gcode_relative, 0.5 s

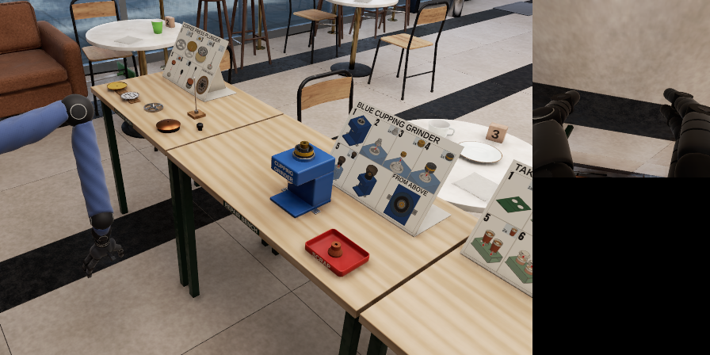R 164 -766 209, 36 6 -93, -34 94 -7, 140, tips 0 -82 177, 15 81 178, -15 81 178. Base. Camera -1567 -790 1683, 77 -34 -53, -39 -92 2

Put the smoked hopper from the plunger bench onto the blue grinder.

G91 G1 X0.4 Y0.0 Z-29.3 A0.0 B0.0 C0.0 S140.4
